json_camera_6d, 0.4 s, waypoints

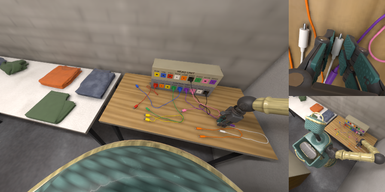R 547 191 734, -4 64 76, 30 -72 62, 21. Base. Camera 702, 0 -65 -76
{"arm": {"position": [0.547, 0.191, 0.734], "rotation": [-0.954, -0.249, 0.166, 0.297, -0.723, 0.624], "gripper": 0.021}, "base": [0.000, 0.000, 0.000]}

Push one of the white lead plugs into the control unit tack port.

{"arm": {"position": [0.566, 0.196, 0.732], "rotation": [-0.954, -0.252, 0.162, 0.297, -0.719, 0.628], "gripper": 0.021}, "base": [0.000, 0.000, 0.000]}
